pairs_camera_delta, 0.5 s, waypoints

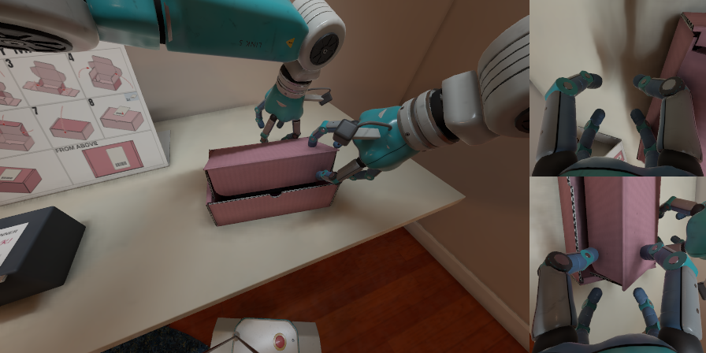R 118 -32 315, -40 19 90, 53 -75 40, 63, tips 0 -38 124, 42 0 124, 0 39 123, -39 0 123. L 21 -111 439, -22 43 88, 81 58 -8, 52, tips 0 33 124, 33 0 123, 0 -33 123, -33 0 123. Base. Head 2 46. Camera 312, -3 -69 -72

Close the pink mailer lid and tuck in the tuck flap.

R: position x=+5 y=+18 z=-7 rotation rx=-13.3 ry=+7.7 rz=-3.4 grip=-15 thumb thumb_x=+0 thumb_y=+7 thumb_z=-2 index index_x=-11 index_y=+0 index_z=-2 middle middle_x=+0 middle_y=-9 middle_z=-2 ring ring_x=+9 ring_y=+0 ring_z=-2 | L: position x=+2 y=+4 z=+0 rotation rx=+0.0 ry=+0.1 rz=+0.1 grip=+2 thumb thumb_x=+0 thumb_y=+1 thumb_z=-1 index index_x=+0 index_y=+0 index_z=+0 middle middle_x=+0 middle_y=+0 middle_z=+0 ring ring_x=-1 ring_y=+0 ring_z=-1
